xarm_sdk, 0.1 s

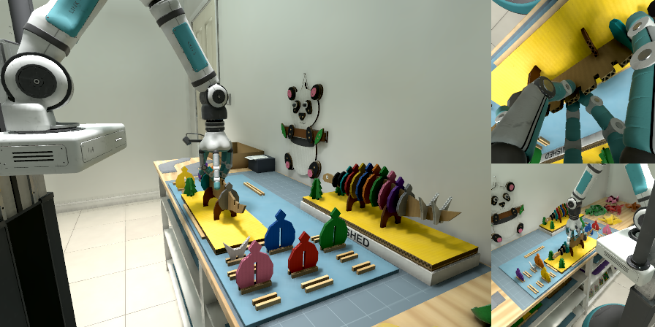R 445 159 137, 1 0 -100, 96 28 1, 2, tips 0 -9 146, 89 -29 145, 6 7 146, -6 7 147, -95 -30 144. Base. Camera 435 -670 371, 12 97 -22, 99 -13 -1
arm.set_servo_cartesian([445.5, 158.6, 136.6, 179.5, 0.2, 106.2])
arm.set_gripper_position(12)
arm.move_thumb(0.0, -8.8, 146.0)
arm.move_index(89.1, -29.1, 144.9)
arm.move_middle(5.8, 7.4, 146.3)
arm.move_ring(-5.7, 7.2, 147.3)
arm.move_little(-94.5, -30.5, 143.5)
base.move(0.0, 0.0, 0.0)

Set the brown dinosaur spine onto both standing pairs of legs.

arm.set_servo_cartesian([444.3, 159.0, 134.5, 179.6, 0.2, 106.2])
arm.set_gripper_position(9)
arm.move_thumb(0.0, -9.8, 146.0)
arm.move_index(89.2, -29.3, 144.8)
arm.move_middle(5.8, 8.4, 146.3)
arm.move_ring(-5.7, 8.2, 147.2)
arm.move_little(-95.6, -30.5, 143.5)
base.move(0.0, 0.1, 0.0)
